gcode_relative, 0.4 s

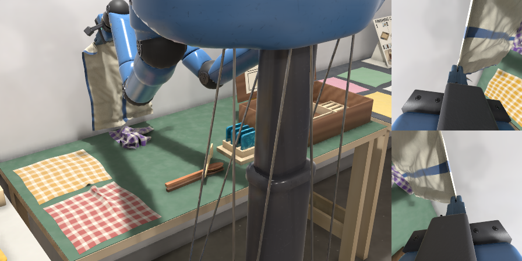R 780 -103 1233, 79 0 -61, 61 0 79, 2. L 780 57 1233, 79 0 -62, -62 0 -79, 3. Base. Camera -855 792 1678, 74 -53 -42, -59 -81 -1

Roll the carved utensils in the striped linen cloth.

T1 G91 G1 X0.5 Y0.1 Z-3.6 A0.0 B0.0 C0.0 S3.2
T2 G91 G1 X0.4 Y-0.2 Z-3.5 A0.0 B0.0 C0.0 S3.2
